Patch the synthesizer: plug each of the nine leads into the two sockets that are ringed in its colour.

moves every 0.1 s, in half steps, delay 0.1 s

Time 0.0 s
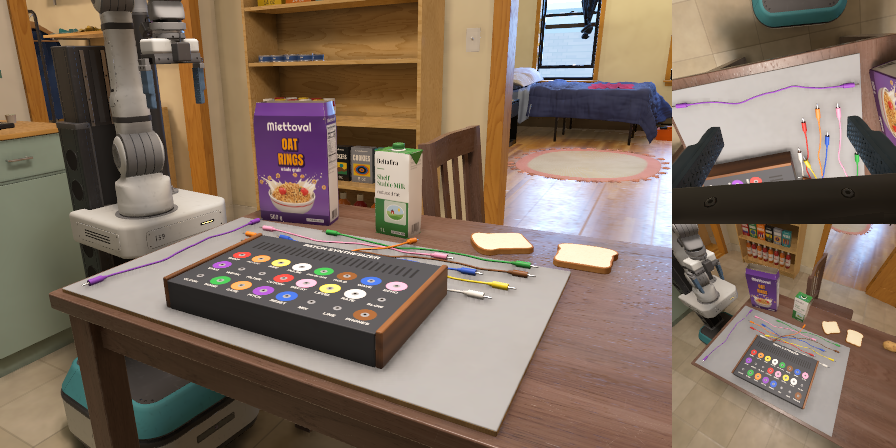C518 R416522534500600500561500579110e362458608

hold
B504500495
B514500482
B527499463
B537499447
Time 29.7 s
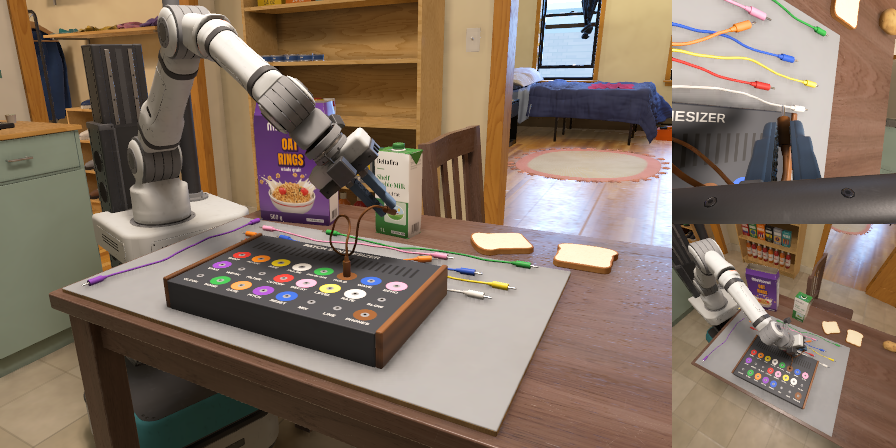C518 R518558460566575503575434492010e424484528

R438478474451452502500
R445486461451452502500
R454494449451450505500
R467504437451450505500
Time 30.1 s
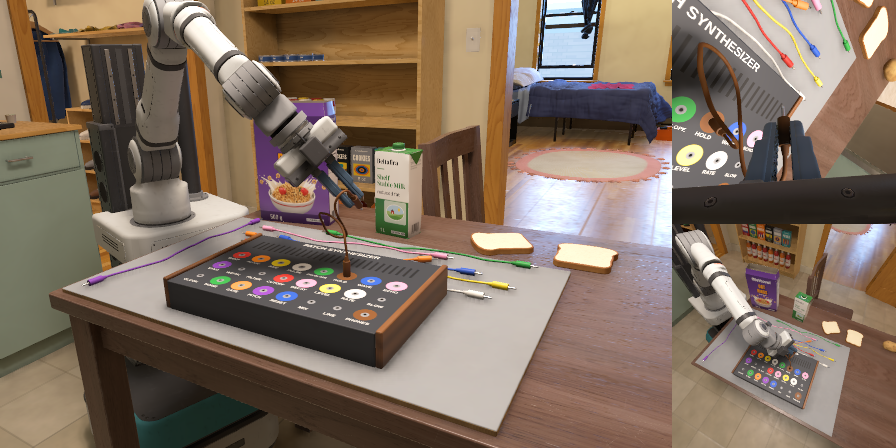C518 R505554453565576499569442543010e419482527

R479510428451452502500
R487516422451452502500
R493520418451452502500
R497526410451454502500
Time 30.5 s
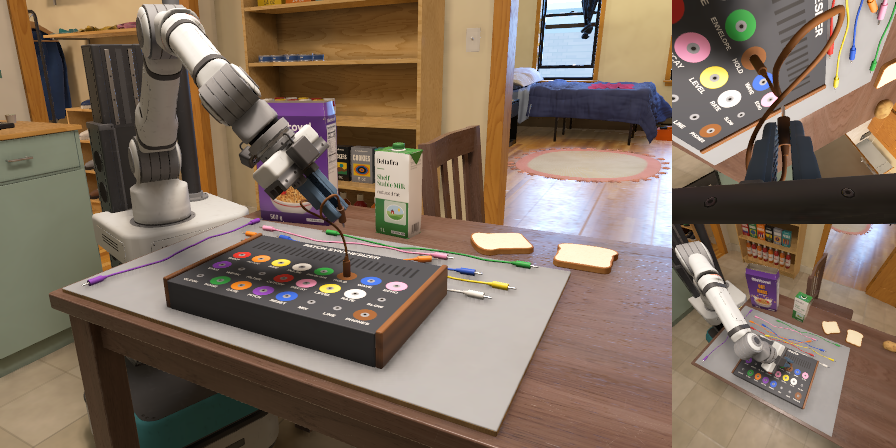C518 R501557437565576495546466582010e419491517

R499532406454458502500
R508542414464464502500
R519548428473474500500
R526550448482484499500
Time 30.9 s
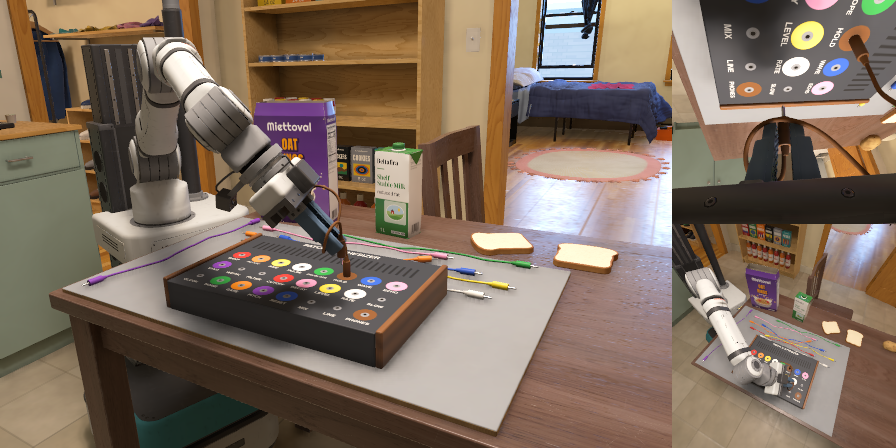C518 R502565418566575492519493598010e423510504

R526544465489490498500
R523532480494496499500
R513518490
hold
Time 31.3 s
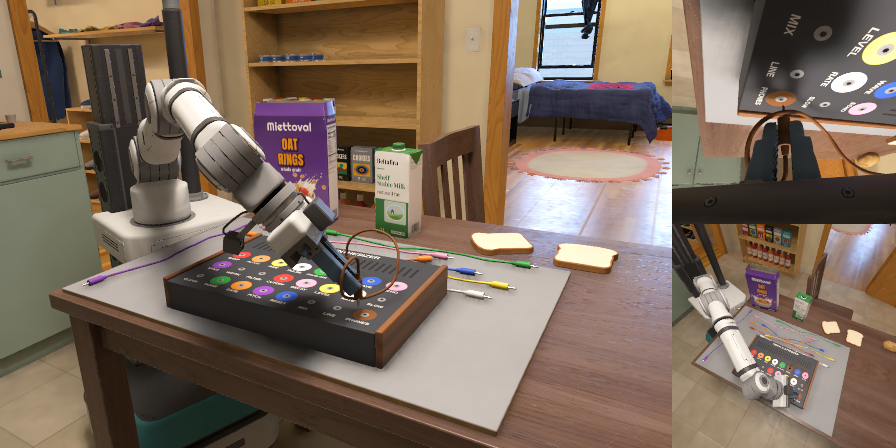C518 R507573411567574491513501599010e426522499

hold
R500500500
hold
hold
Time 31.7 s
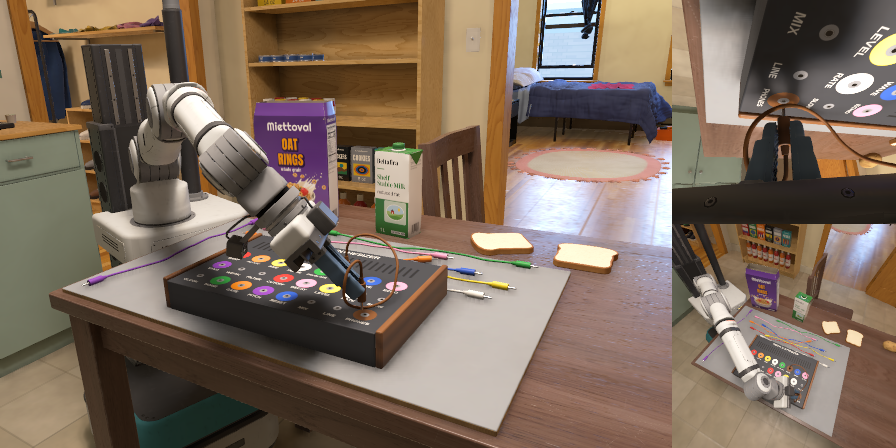C518 R507573411567574491513501599010e426522499

R504500499498500494500
R507500500496500491500
R506504501497500492500
R501506502
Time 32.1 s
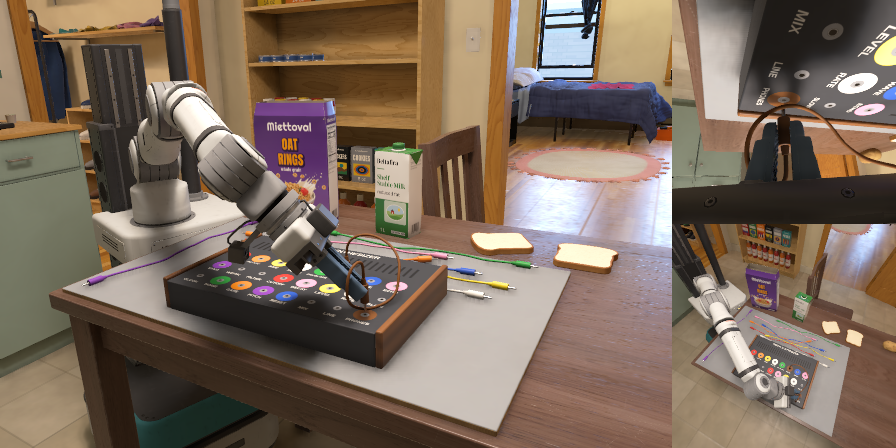C518 R508574411570571489513502599010e426521499

R500510500
R500510500
R500512500
R500516500
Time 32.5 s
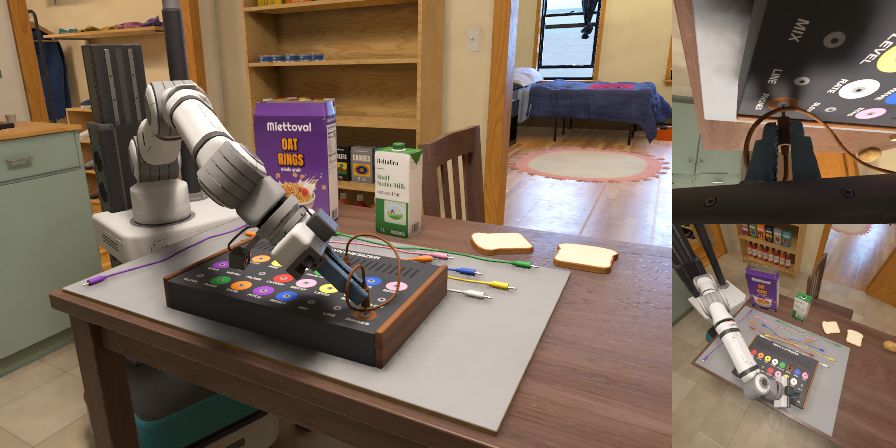C518 R508575411571570489513502599010e425521499

R500520500
R500526500
R500530500
R500536500
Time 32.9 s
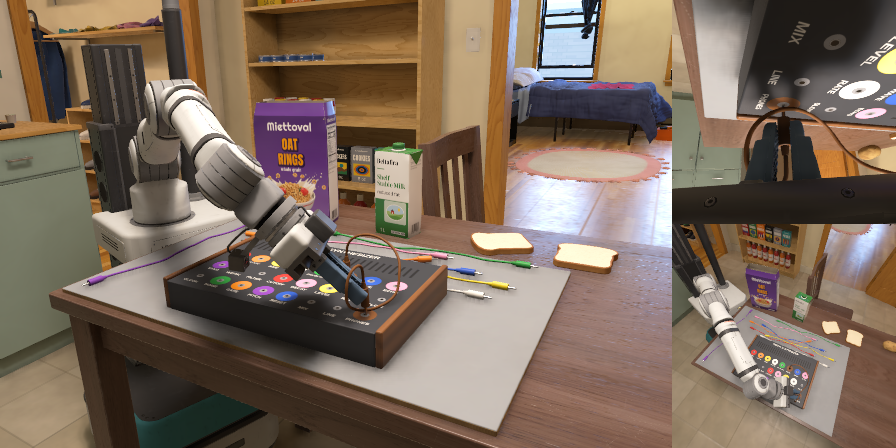C518 R508575411572568489513503599010e425521499

R500540500
R500546500
R502544499
R503538500
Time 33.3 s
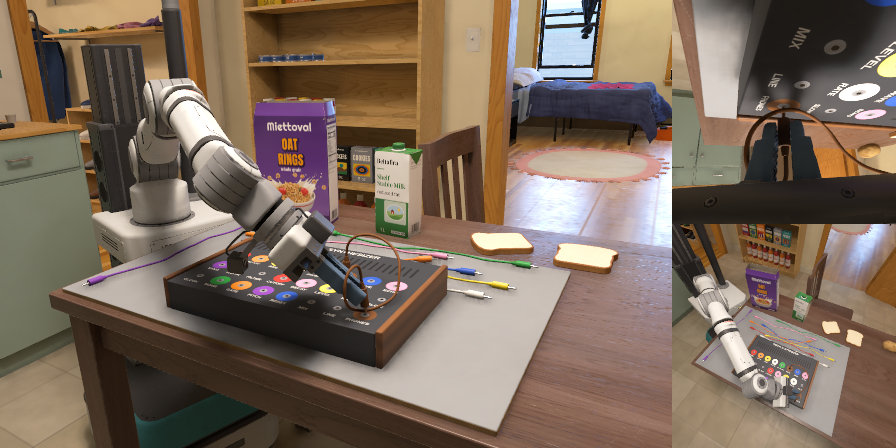C518 R508576411573568488513503599011e425520499

R504532499
R506524498
R502504499
R502502499
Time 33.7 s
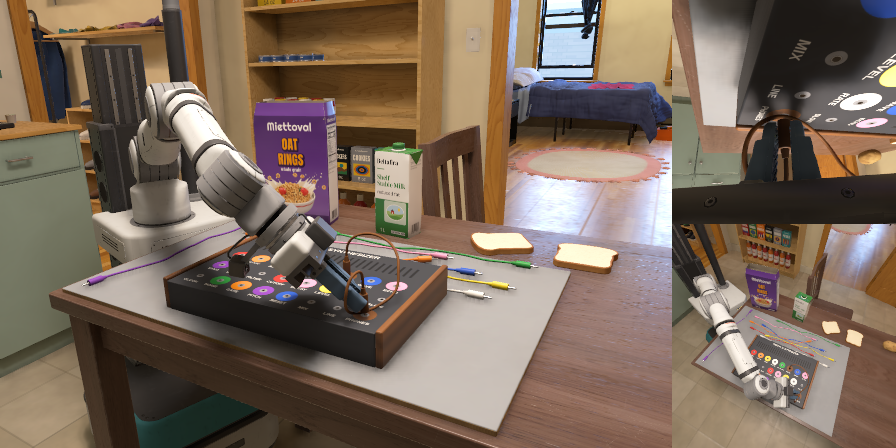C518 R508578411571570490513502599011e425522499

hold
R502500499
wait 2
R502504499
R502508499
R500514500
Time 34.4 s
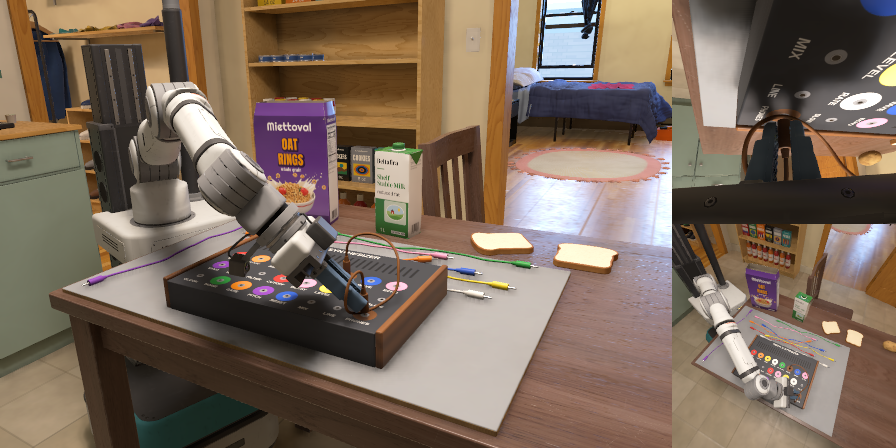C518 R508578411570570490513502599011e426522499

R500518500
R500524500
R500528500
R502526499
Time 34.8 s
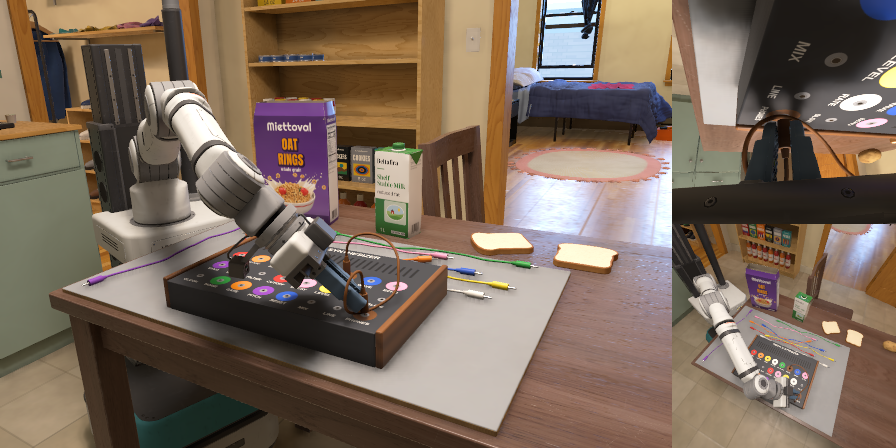C518 R508578411572569489513503599011e425521499

R502522499
R502516499
R502512499
R502506499
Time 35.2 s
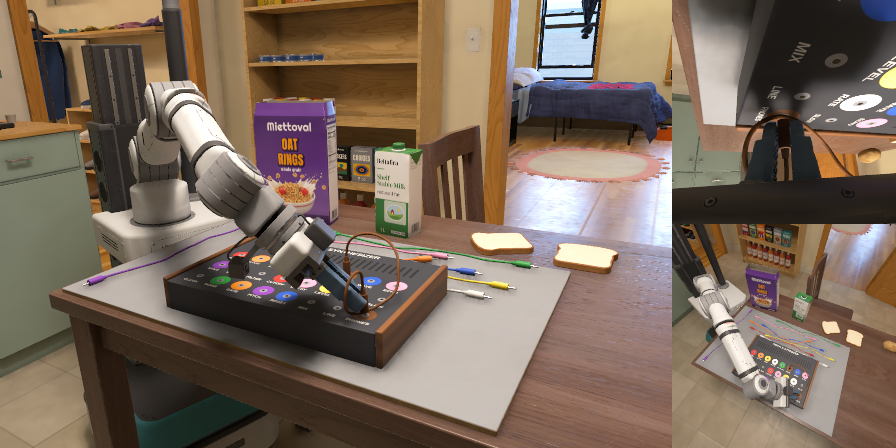C518 R508578411571569489513502599011e425521499

R502502499
R500500500
hold
hold
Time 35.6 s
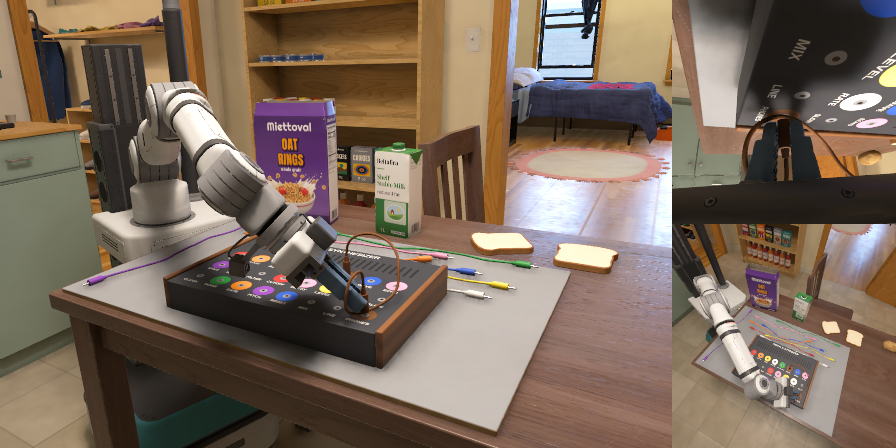C518 R508578411570570490513502599011e425521499

R500502500
R500506500
R500512500
R500516500
R500522500
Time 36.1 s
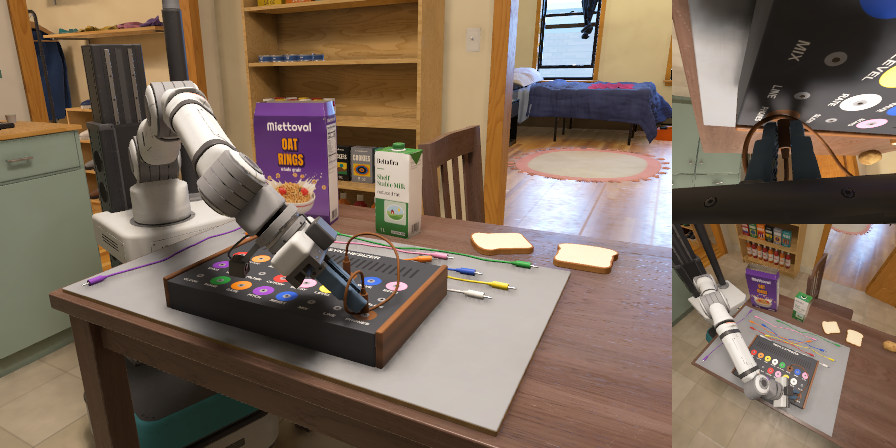C518 R508578411571570489513502599011e425521499

R500526500
R500530500
hold
R500526500
R502522499
R502516499
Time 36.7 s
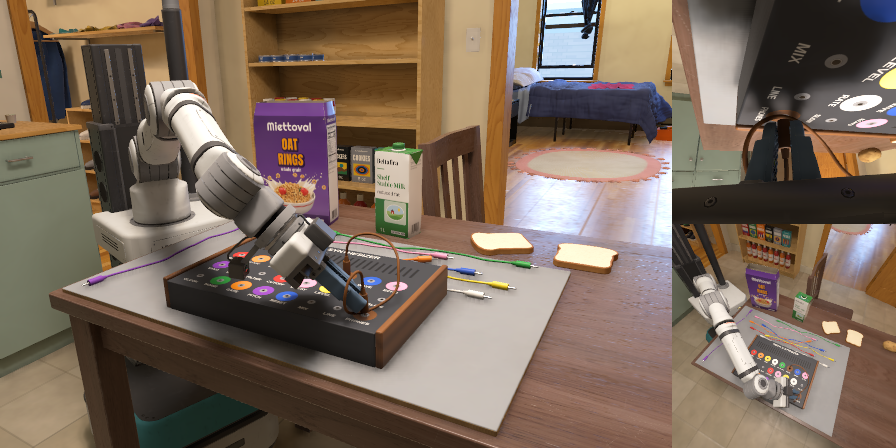C518 R508578411572569489513503599011e425521499

R502512499
R500506500
R500502500
R500500500
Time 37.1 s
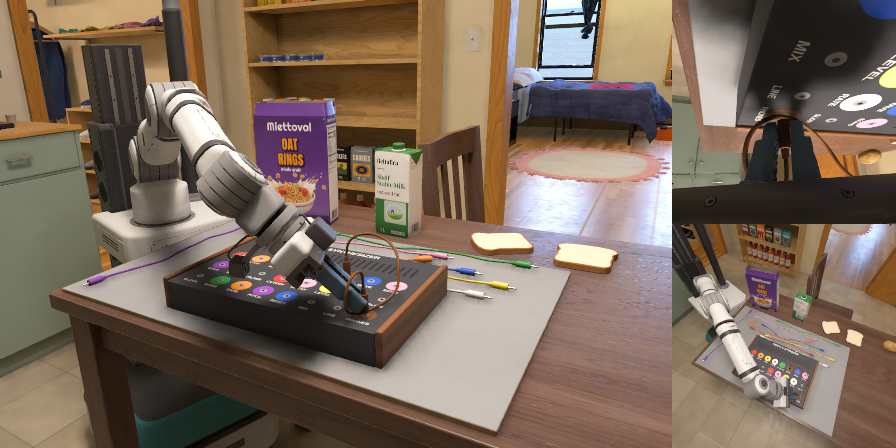C518 R508578411571570489513502599011e425521499

hold
hold
hold
R500506500
R500510500
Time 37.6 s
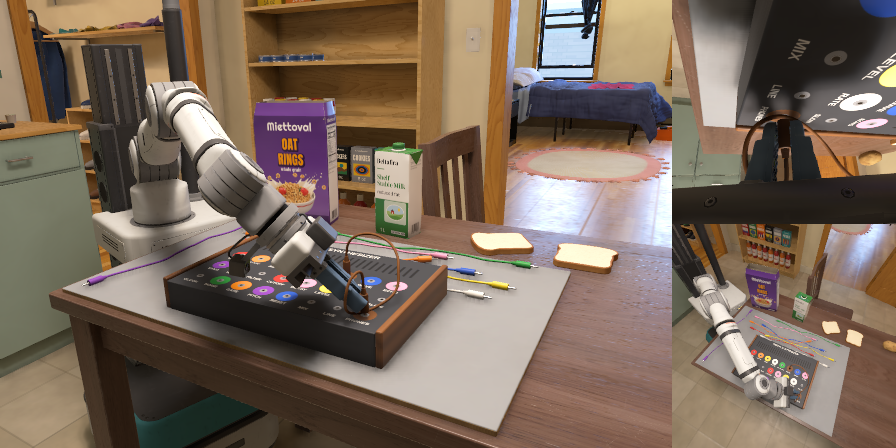C518 R508578411570570489513502599011e425521499

R500516500
R500520500
R500526500
R500530500
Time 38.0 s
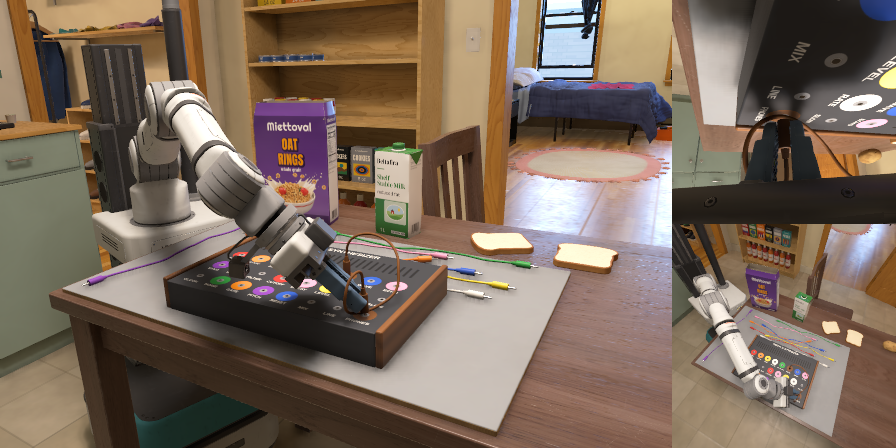C518 R508578411572569489513503599011e425521499

R500534500
R500530500
R502524499
R502520499
R500514500
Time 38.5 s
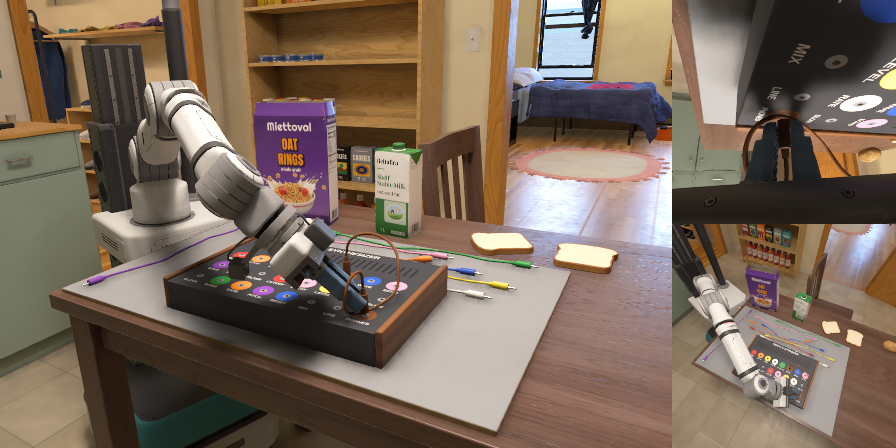C518 R508578411572569489513502599011e425521499

R500510500
R500504500
R500500500
hold
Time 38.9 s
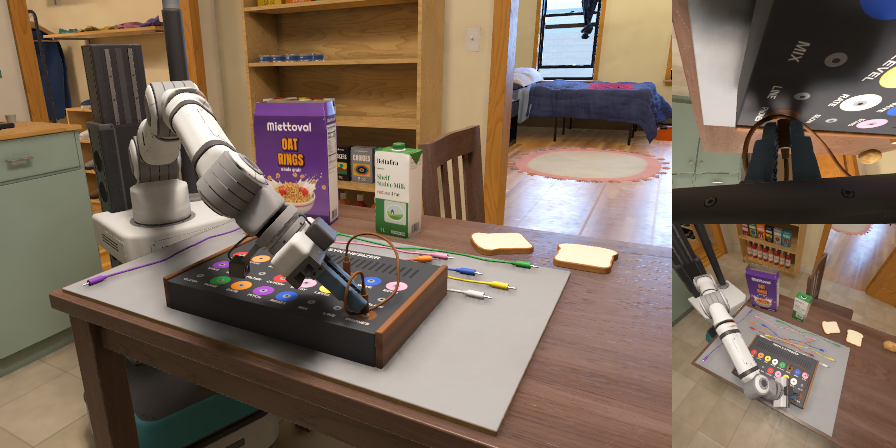C518 R508578411571570489513502599011e425521499

R500498500
hold
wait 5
R500490500
R498484501
